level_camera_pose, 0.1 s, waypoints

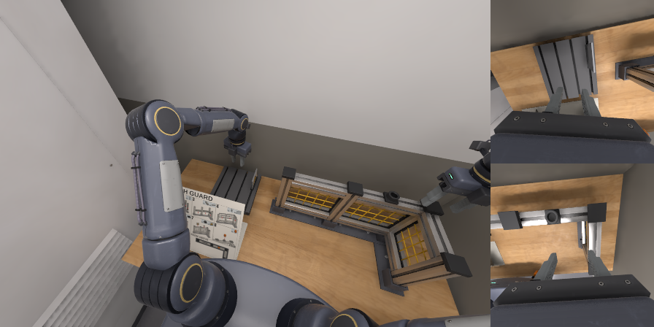R 536 436 233, 0 100 0, 96 0 -30, 60. L -34 602 542, 0 100 0, 84 0 -54, 36. Base. Camera 837, 0 75 66, 100 0 0
R634609308500600500596500470060 L492650385500600500584500446036 B500500500

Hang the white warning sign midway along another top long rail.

R634609308500600500595500470060 L510667389500600500595500468036
